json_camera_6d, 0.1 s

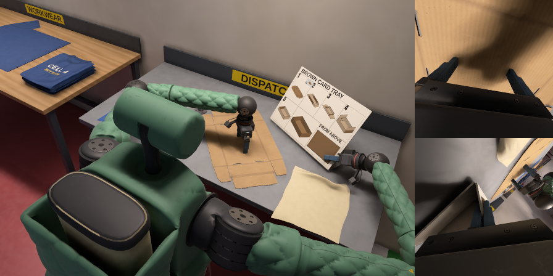R 522 85 1448, -63 -7 77, -76 -11 -64, 3. L 163 21 1567, -2 75 66, -17 -65 74, 110. Base. Camera 1054, 2 -76 -65
{"right": {"position": [0.522, 0.085, 1.448], "rotation": [-0.130, 0.991, -0.018, -0.763, -0.111, -0.637], "gripper": 0.003}, "left": {"position": [0.163, 0.021, 1.567], "rotation": [-0.985, 0.094, -0.142, -0.169, -0.650, 0.741], "gripper": 0.110}, "base": [0.000, 0.000, 0.000]}

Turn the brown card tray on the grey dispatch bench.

{"right": {"position": [0.546, 0.085, 1.446], "rotation": [-0.107, 0.994, -0.008, -0.744, -0.086, -0.662], "gripper": 0.000}, "left": {"position": [0.163, 0.024, 1.569], "rotation": [-0.985, 0.095, -0.142, -0.169, -0.651, 0.740], "gripper": 0.110}, "base": [0.000, 0.000, 0.000]}
